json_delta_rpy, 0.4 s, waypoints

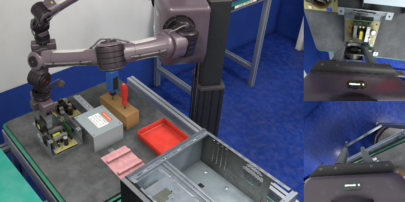R 630 -204 118, -1 -1 -100, -100 -7 1, 41. L 611 224 122, 4 -6 -100, -51 86 -7, 59. Base. Camera 389 1519 1183, -12 -78 -61, -99 14 2

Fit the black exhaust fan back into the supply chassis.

{"right": {"position": {"x": 0.0, "y": 0.0, "z": -0.2}, "rotation": {"roll": 0.2, "pitch": -0.5, "yaw": 0.0}}, "left": {"position": {"x": 0.1, "y": 0.7, "z": -9.7}, "rotation": {"roll": 0.1, "pitch": 0.0, "yaw": 0.0}, "grip": 0.45}, "base": {"forward": -0.2, "left": 0.5, "turn_left": 0.0}}
